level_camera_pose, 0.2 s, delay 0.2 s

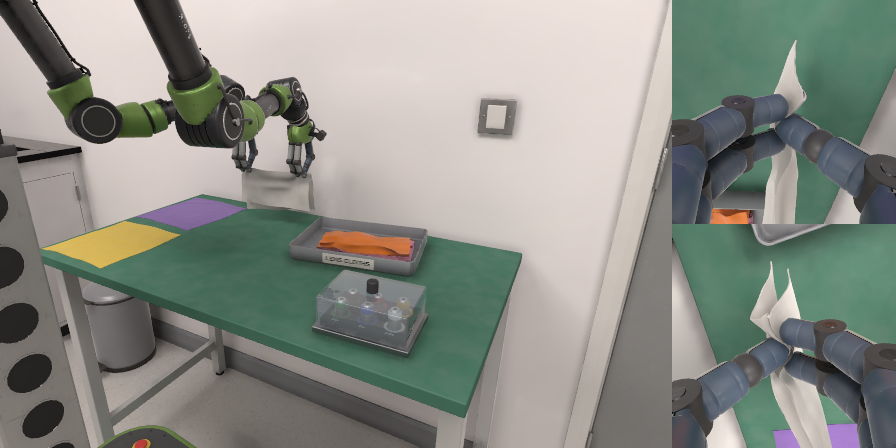R -98 296 1231, 0 100 0, -53 0 -85, 0, tips 0 -6 142, 12 6 144, -12 7 145. L -271 296 1300, 0 100 0, 38 0 93, 0, tips 0 5 142, 12 -6 144, -12 -5 144. Base. Camera 469, 0 35 94, 100 0 0
R476574558500600500447500415000t500500500i500500500m500500500 L432574575500600500538500593000t500500500i500500500m500500500 B500500500

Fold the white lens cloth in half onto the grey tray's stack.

R480574560500600500446500416000t500517490i500487494m500486493 L436574576500600500533500594000t500483490i500512494m500512494
